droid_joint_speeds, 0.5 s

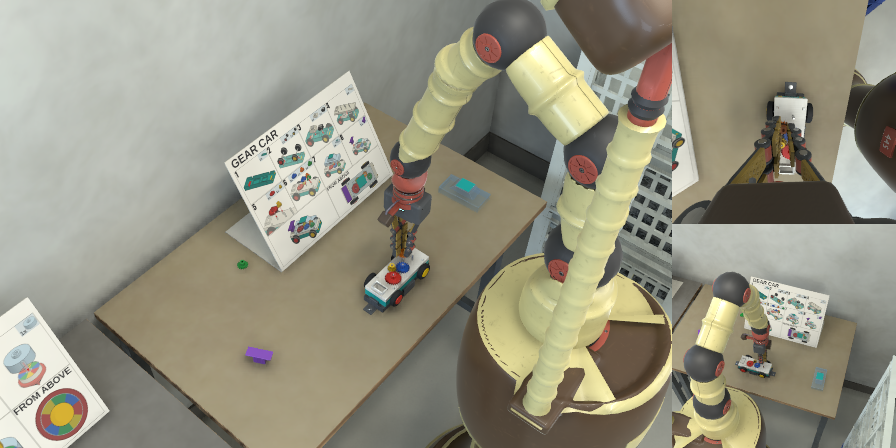R joints 6 6 44 112 1 19 79, 421 -38 90, -1 0 -100, -100 -8 1, 8. Torso joints 279. Base. Camera -193 903 1446, 43 -50 -75, -76 -64 -1

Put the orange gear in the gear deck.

[0.01, 0.05, 0.03, -0.03, 0.04, -0.06, 0.02, 1.00, 0.000, 0.000, 0.000, 0.000]
